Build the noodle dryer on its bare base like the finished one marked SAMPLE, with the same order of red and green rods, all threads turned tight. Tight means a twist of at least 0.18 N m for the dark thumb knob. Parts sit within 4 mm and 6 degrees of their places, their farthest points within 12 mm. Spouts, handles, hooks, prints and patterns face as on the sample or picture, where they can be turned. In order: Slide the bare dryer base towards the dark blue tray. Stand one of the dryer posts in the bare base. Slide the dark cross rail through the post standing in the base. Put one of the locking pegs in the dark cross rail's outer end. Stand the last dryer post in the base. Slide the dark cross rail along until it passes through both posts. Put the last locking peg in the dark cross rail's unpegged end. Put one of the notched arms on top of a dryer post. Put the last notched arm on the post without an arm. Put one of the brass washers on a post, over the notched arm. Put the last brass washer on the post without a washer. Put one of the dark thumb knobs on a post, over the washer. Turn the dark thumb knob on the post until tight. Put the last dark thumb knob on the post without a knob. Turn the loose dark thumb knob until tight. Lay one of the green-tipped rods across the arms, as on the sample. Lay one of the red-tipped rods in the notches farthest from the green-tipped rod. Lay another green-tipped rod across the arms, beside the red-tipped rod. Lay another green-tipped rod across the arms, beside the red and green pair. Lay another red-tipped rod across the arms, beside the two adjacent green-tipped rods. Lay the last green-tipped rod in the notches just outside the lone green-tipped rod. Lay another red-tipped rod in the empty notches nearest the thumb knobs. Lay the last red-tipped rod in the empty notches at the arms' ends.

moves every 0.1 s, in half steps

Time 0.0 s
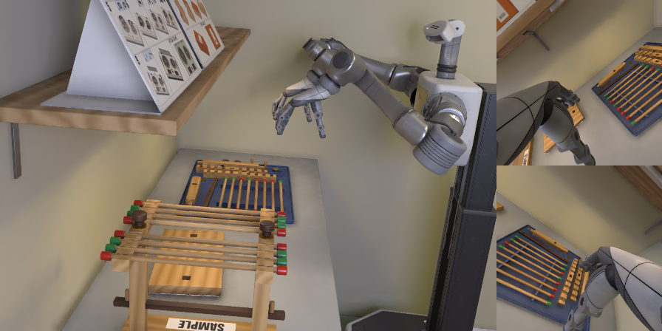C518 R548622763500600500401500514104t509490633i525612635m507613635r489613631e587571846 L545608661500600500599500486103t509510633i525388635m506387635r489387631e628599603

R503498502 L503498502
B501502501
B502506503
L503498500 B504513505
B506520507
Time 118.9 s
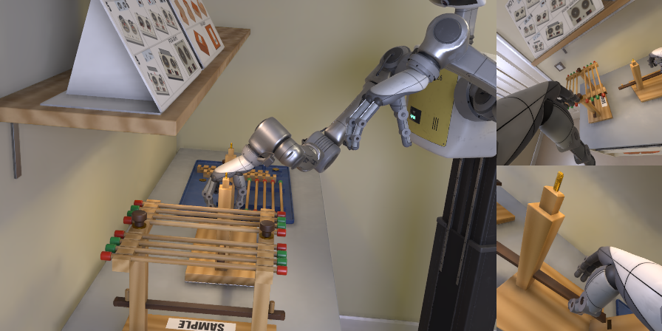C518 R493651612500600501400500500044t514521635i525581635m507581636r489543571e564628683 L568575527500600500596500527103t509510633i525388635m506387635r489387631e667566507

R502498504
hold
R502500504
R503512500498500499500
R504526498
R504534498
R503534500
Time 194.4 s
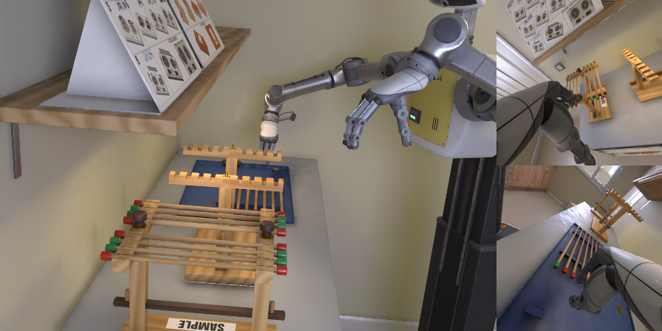C518 R531670786494600497488496401016t515528634i517574636m507547581r489543572e612585811 L568575527500600500596500527103t509510633i525388635m506387635r489387631e667566507

R525522598502502494500t500499500
R522518588502502494500e489512495
R520514574502500494500
R515510558502500494500
R511508535
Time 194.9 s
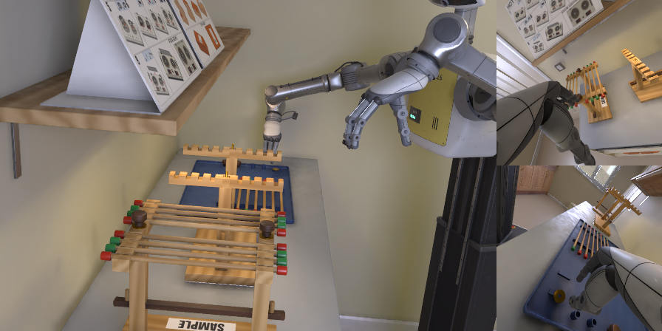C518 R536675807499600496487496401017t515527634i517574636m507547581r489543572e610589810 L568575527500600500596500527103t509510633i525388635m506387635r489387631e667566507

hold
R503500502
hold
hold
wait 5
R502496497
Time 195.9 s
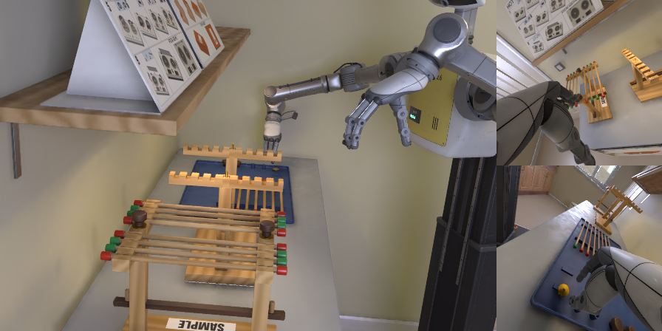C518 R537676809500600497486497401017t515527634i517574636m507547581r489543572e609589810 L568575527500600500596500527103t509510633i525388635m506387635r489387631e667566507

hold
hold
hold
R512510497t500498500i500502499
R521522495500502500500
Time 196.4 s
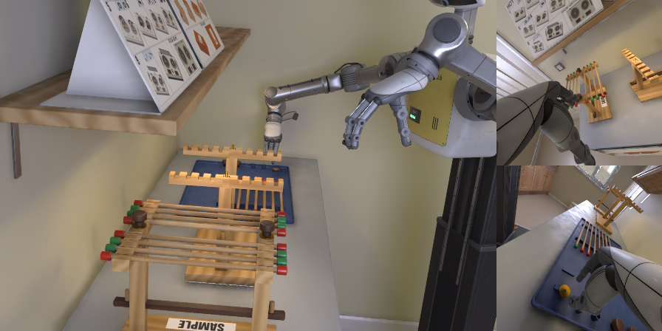C518 R538677809500600497486497401018t515526634i517574635m507547581r489543572e610589810 L568575527500600500596500527103t509510633i525388635m506387635r489387631e667566507

R522528497t500499500i500502500
R514524498
R507520498
R502518497
R501516498
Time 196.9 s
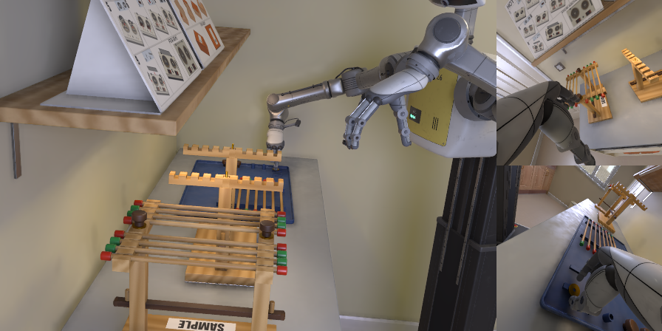C518 R540684808500600497486497401020t515526634i517576635m507547581r489543572e611594809 L568575527500600500596500527103t509510633i525388635m506387635r489387631e667566507

R503514500
R503508500
hold
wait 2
Rt500503500i499497500
Rt501504500i500495500
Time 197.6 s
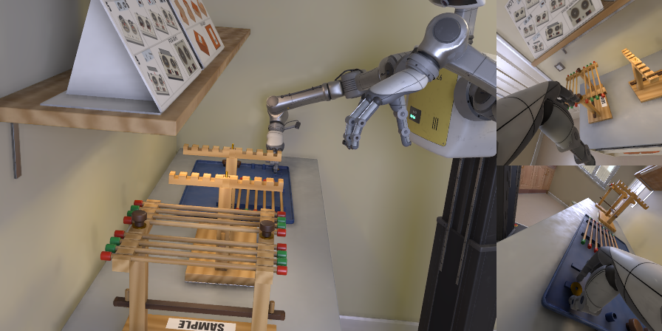C518 R540685808500600497486497401018t515527634i516575636m507547581r489543572e611595808 L568575527500600500596500527103t509510633i525388635m506387635r489387631e667566507

Rt501504500i500495500
Rt501504500i500495500
Ri500495500
Rt500501500i500498499r500500499
R503498500t500505499i501494498m500500498r500500498
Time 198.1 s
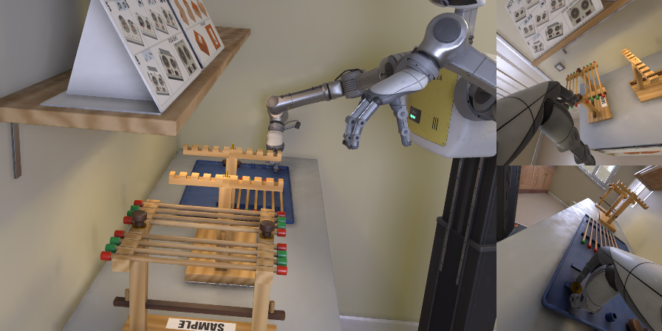C518 R540685808500600497486497401013t515530634i516571635m507547581r489543571e611595808 L568575527500600500596500527103t509510633i525388635m506387635r489387631e667566507

Rt500510497i501490497m500500496r500500497
Rt500511497i501490497r500500497
Rt500511497i501489497m500500497r500500497
Rt501510497m500500497r500500497
Rt501510498m500500497r500500497
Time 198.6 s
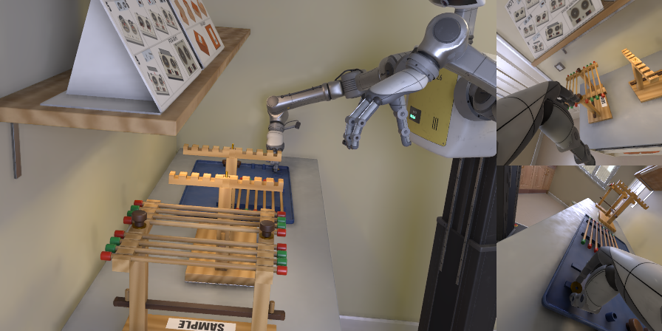C518 R540685808500600497486497401011t515531634i516569635m507547575r489544566e611595808 L568575527500600500596500527103t509510633i525388635m506387635r489387631e667566507

Rt500510498m500500497r500500497
R503488500t500510498m500500497r500501497
R503468500t500511497m500500497r500501497
R500448493t500511497m500500497r500501497e507456515
R497434480500502497500t500511497m500500497r500501498
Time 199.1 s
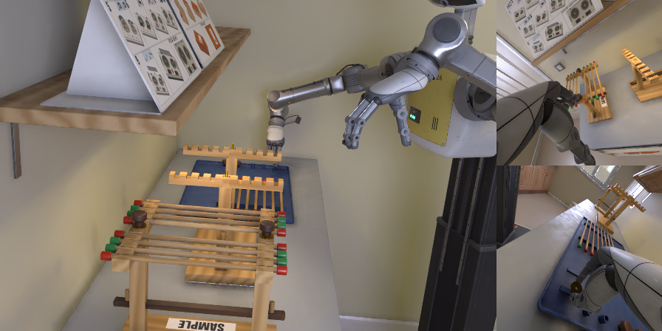C518 R540678807500600497485497401011t515531634i516569635m507547570r489545562e612590810 L568575527500600500596500527103t509510633i525388635m506387635r489387631e667566507

R493432455497508490500t500511497m500501497
R486440428496512482500t500511497r500502499
R480448409494514478500t500510497
R476450401492516477500t500510497e470470498
R476450401492516477500t500510497
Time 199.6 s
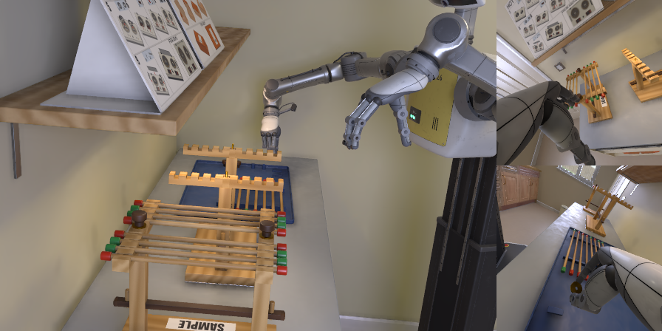C518 R535663787517598493473497404012t515531634i516569635m507548568r489547560e609579812 L568575527500600500596500528103t509510633i525388635m506387635r489387631e667566507

R478450402494516478500t500511498
R480450401494516478500t500511498
R480450401495516479500t500511498
R479450400496516482500t500511497
R479450400497516483500t500511497
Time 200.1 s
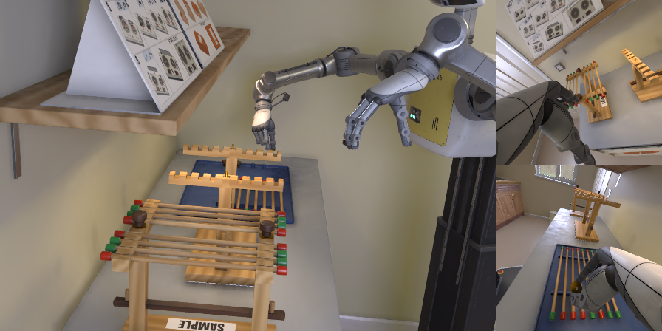C518 R530651760534593486460501409012t515531634i516569635m507548568r489547560e601575810 L568575527500600500596500527103t509510633i525388635m506387635r489387631e667566507

R480450401499514487500t500511497e459486488
R480450401503512490500t500510497e462492487
R480450401503512492500t500510497e459496485
R482450400506512495500t500511497e460502483
R482450400507512498500t500511497e457506481
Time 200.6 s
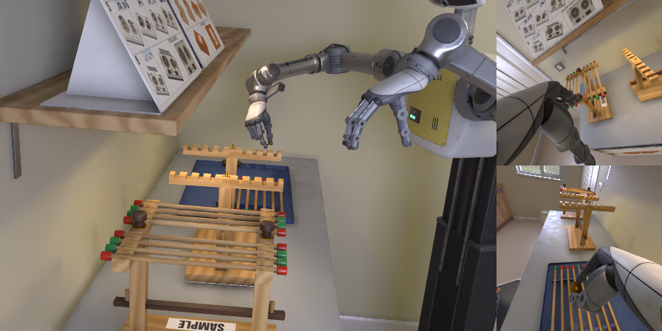C518 R525638734540590486450509414012t515531634i516569635m507548568r489547560e591573806 L568575527500600500596500527103t509510633i525388635m506387635r489387631e667566507

R482448400510510500500t500511497
R484450399512508501500t500511497
R483446398514508505500t500511497
R484450399514508508500t500510497
R486450398514508508500t499510497
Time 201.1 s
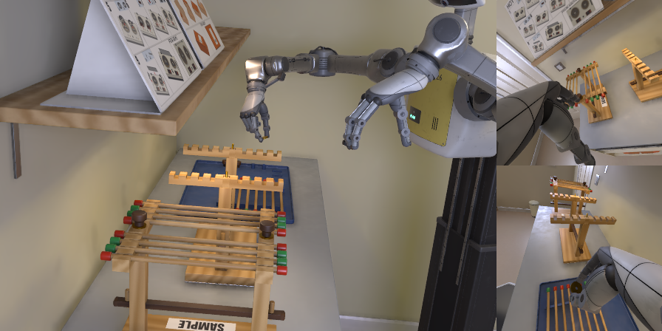C518 R520625708537593495444518419012t515531634i516569635m507548568r489547560e575576798 L568575527500600500596500527103t509510633i525388635m506387635r489387631e667566507

R486452398514510508500t499511497
R487454396514512508500t499511498
R488458395514514508500t499511498
R488462395513516509500t499511497
R489466393510518510500t499511497
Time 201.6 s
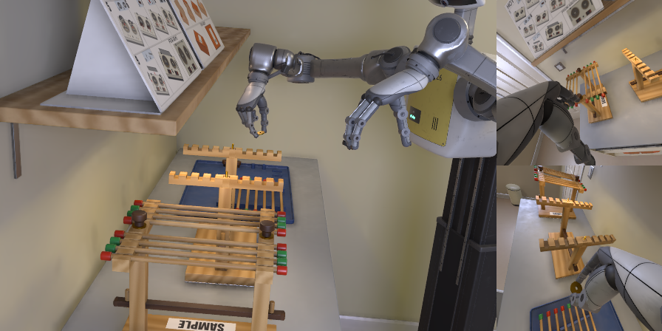C518 R515614680530595503433524429012t515531634i516569635m507548568r489547560e554580779 L568575527500600500596500527103t509510633i525388635m506387635r489387631e667566507

R489468393510520510500t499511497
R489470393509522511500t499511497
R492474392507526510500t499511497
R495478392506528512500t499511497
R494482394506530512500t499511497
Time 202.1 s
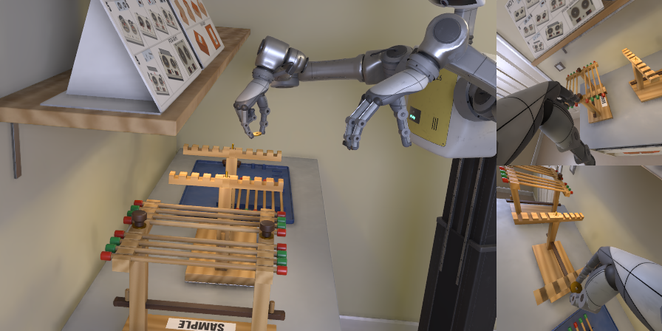C518 R512608651523597505417522448012t515531634i516569635m507548568r489547560e537580750 L568575527500600500596500527103t509510633i525388635m506387635r489387631e667566507

R492486392503530512500t499511497
R492488392503530512500t499511497
R490492391502532514500t499511497
R488494392502532514500t499511497
R484498394502530514500t499511497
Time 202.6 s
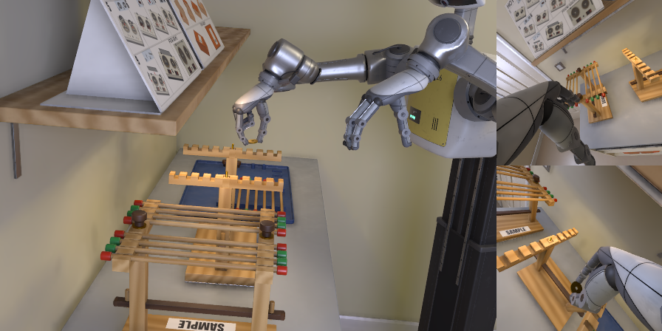C518 R508605621513599504404514475012t515531634i516569635m507548568r489547560e530577716 L568575527500600500596500527103t509510633i525388635m506387635r489387631e667566507

R480504396501530516500t499511497i502490498
R476512398498528516500t499511497e516488380
R472520400497528515500t499510497e523488383
R467524409497526515500t498510497
R466526421497522515500t498510497i501489497
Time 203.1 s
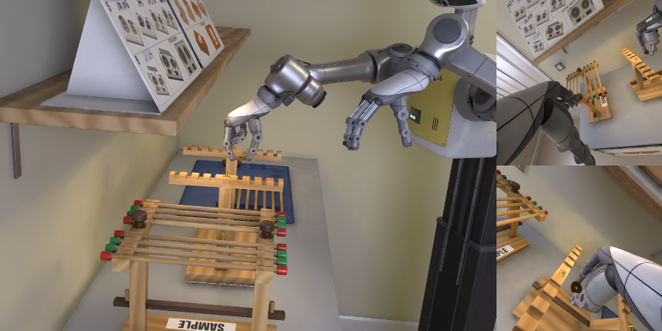C518 R500610594501600502400501499011t515532634i517570636m507548568r489547560e535574685 L568575527500600500596500527103t509510633i525388635m506387635r489387631e667566507

R465524442496516512500t498510498
R465518467497510508500t498510498
R470512490t498510497
Rt498510497
Rt498510497
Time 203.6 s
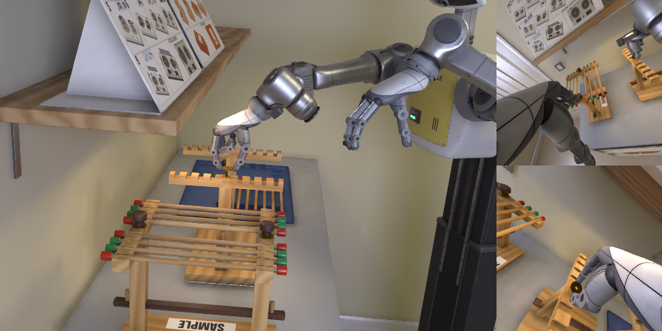C518 R494613587497600501400497506011t515531634i516569636m507548568r489547560e540574673 L568575527500600500596500527103t509510633i525388635m506387635r489387631e667566507

R501500506t498510497
R502500504499500502500t498510497
Rt498510497
Rt498510497
Rt498510497
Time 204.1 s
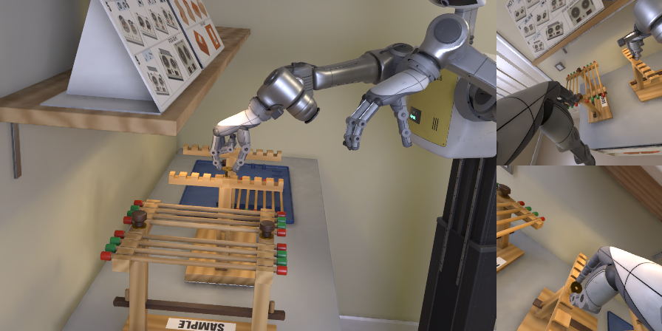C518 R494613587496600500400496506011t515531633i516569636m507548568r489547560e540574674 L568575527500600500596500527103t509510633i525388635m506387635r489387631e667566507

Rt498510498
Rt498510498
Rt498510498
Rt498510497
Rt498510497
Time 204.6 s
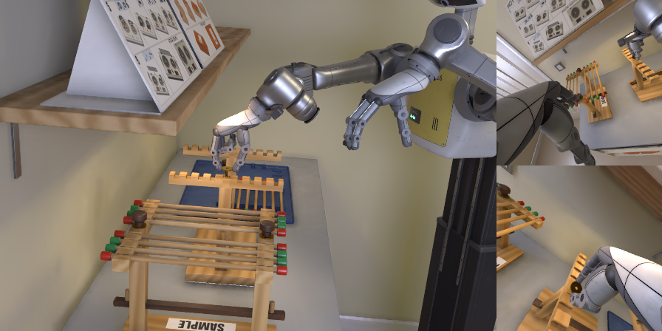C518 R494613587496600500400496506012t515531634i516569636m507548568r489547560e540574674 L568575527500600500596500527103t509510633i525388635m506387635r489387631e667566507

R502498504t498510497
R502498507t498510497
Rt498510497
Rt498510497
Rt498510497
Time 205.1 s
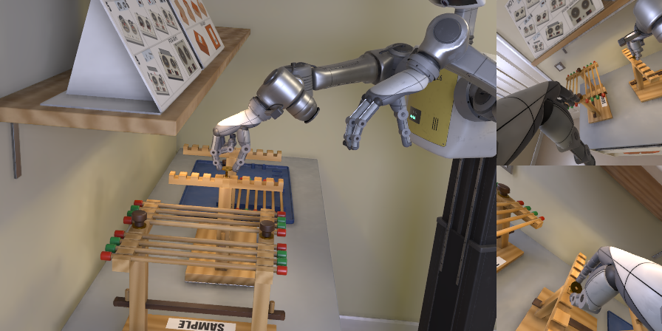C518 R494613588496600500400496506011t515531634i516569636m507548568r489547560e540574674 L568575527500600500596500527103t509510633i525388635m506387635r489387631e667566507

Rt498510498
R500502503498500499500t498510498
R500506503500500497500t498510498
R502508504t498510497
R502506504t498510497
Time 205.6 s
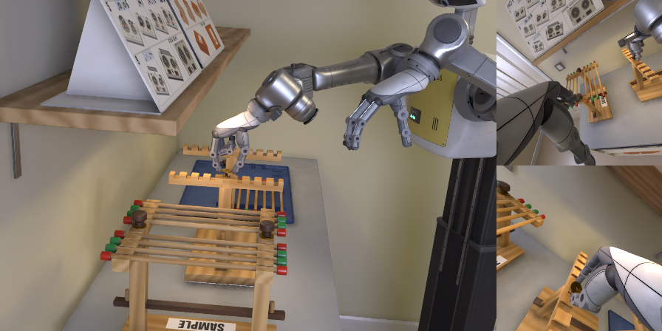C518 R493615587497600500400497506011t515531634i516569635m507548568r489547560e540575674 L568575527500600500596500527103t509510633i525388635m506387635r489387631e667566507

Rt497510497
R502500504t497510497
Rt497510497
Rt497510497
Rt497510497
Rt497510497
Rt497510498i502489497
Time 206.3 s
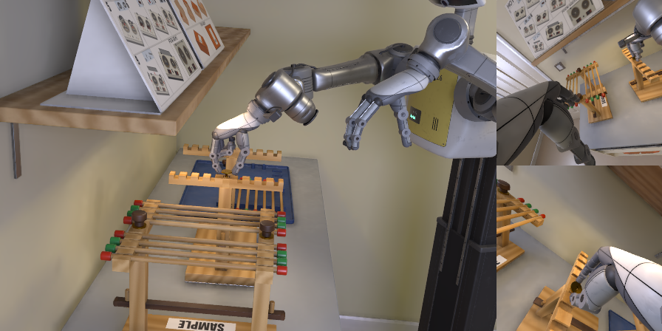C518 R493615587497600500400497506011t515531633i516569635m507548568r489547560e540575674 L568575527500600500596500527103t509510633i525388635m506387635r489387631e667566507

Rt497510498
Rt497510498
Rt497511497
Rt497511497
R502502504t497511497
R502504504t497511497
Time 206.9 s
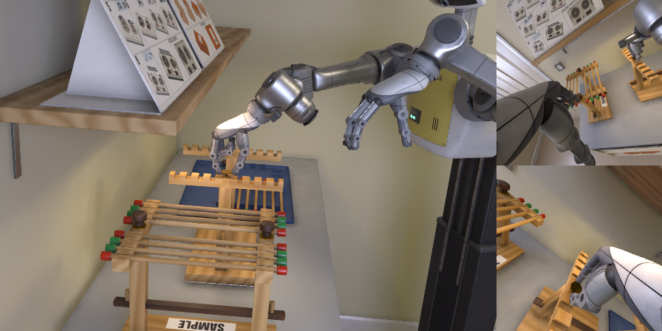C518 R493616587497600500400497506012t515531634i517569635m507548568r489547560e540575674 L568575527500600500596500527103t509510633i525388635m506387635r489387631e667566507

Rt497511497
Rt497511497
Rt497511497
Rt497511497
Rt497511497
Rt497511497
Rt497511497
Rt497511497
Rt498508498i501492498
Rt499503499i500497499
Rt500499500i500501500
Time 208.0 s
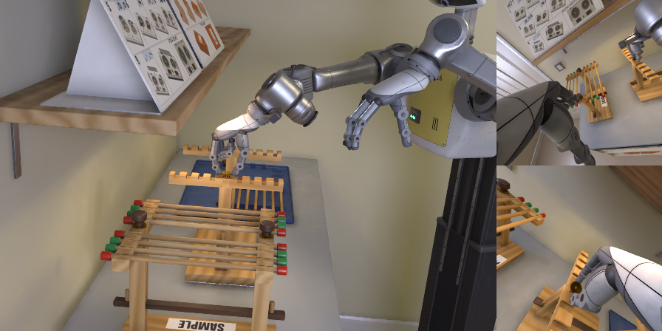C518 R493616587497600500400497506013t515530634i517570636m507548568r489547560e540576674 L568575527500600500596500527103t509510633i525388635m506387635r489387631e667566507

hold
Rt500499500i500501500
Rt500499500
Rt499497500i500503500
Rt499494500i500506500m500499504r500499503
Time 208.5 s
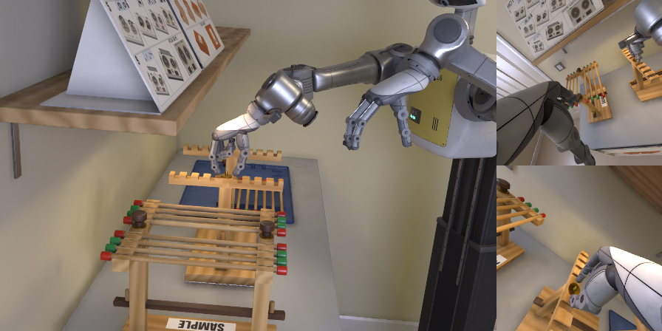C518 R493616588497600500400497506017t515528634i517573636m507548568r489547560e540576674 L568575527500600500596500527103t509510633i525388635m506387635r489387631e667566507

Rt499495500m500499507r500497506
Rm500498508r500497507
Rm499500507r500498507
Rm499500505
Rr500500503
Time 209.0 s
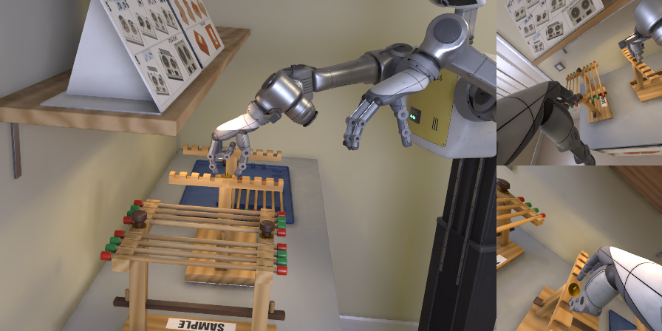C518 R493616588497600500400497506023t514523634i517578636m506547579r489543570e540576674 L568575527500600500596500527103t509510633i525388635m506387635r489387631e667566507

hold
R502496504i499500500
R503488502
R503478502m500500501
R505474504
R504478505
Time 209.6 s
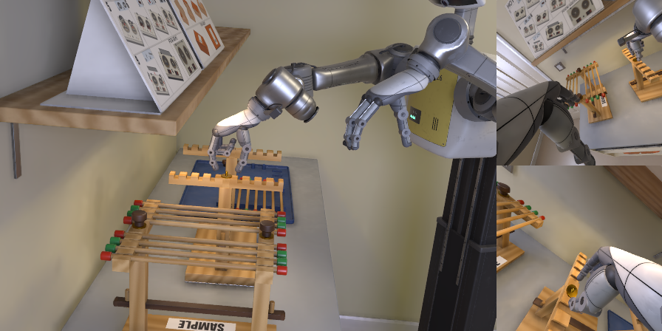C518 R494613587497600500400497506023t514523634i516578636m506546580r489543571e540574674 L568575527500600500596500527103t509510633i525388635m506387635r489387631e667566507

R502484504
hold
hold
hold
Ri500501500
Rt499492502i500510502
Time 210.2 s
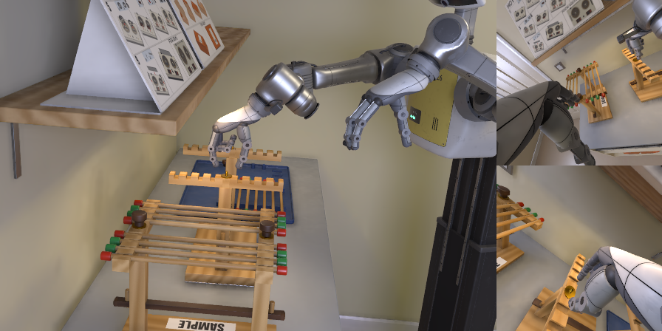C518 R494611587497600500400497506024t514523634i516579636m506546580r489543571e540573674 L568575527500600500596500527103t509510633i525388635m506387635r489387631e667566507

Rt497481502i500522501
Rt496472500i500527499
Rt496476497i500522497
Rt498485497
hold
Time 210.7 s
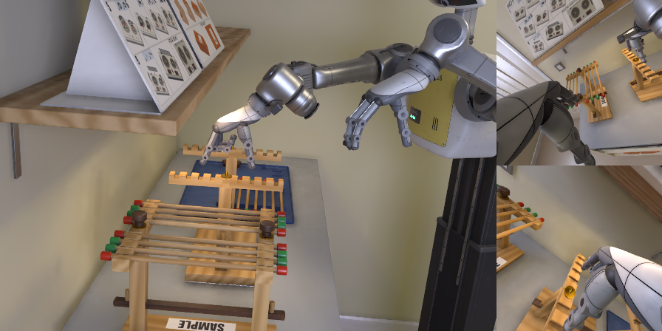C518 R494611587497600500400497506073t509490633i516611635m506547580r489543571e540573674 L568575527500600500596500527103t509510633i525388635m506387635r489387631e667566507

hold
hold
R505498524498494503500t501505501i500496501
R506498546497488508500t501509501i500493501e475508558
R507496575497482510500t502511500i500491500
R509496593498478513500t502510500i500494499
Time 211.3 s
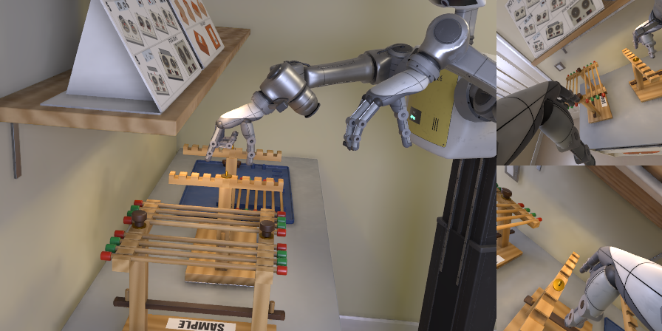C518 R494611598491600498400491496057t510501634i516600637m506547580r489543571e535575686 L568575527500600500596500527103t509510633i525388635m506387635r489387631e667566507

R511496607498474513500t502509499
R512498613498472513500t502510495i500495499e481516637
R510498614500472510500t502510492i500492496e490506639
R508498615501472508500t503510490i500490493e500500639
R505498615504474505500t502509493i500490490
